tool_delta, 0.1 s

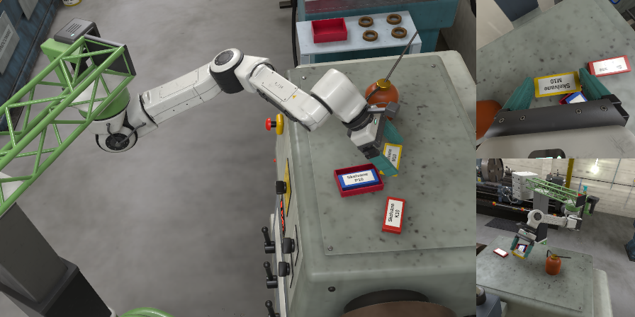R 261 878 735, 61 77 -21, -32 0 -95, 89. Camera 943, -9 75 65, 99 11 0

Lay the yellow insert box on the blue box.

R493508493488500515495
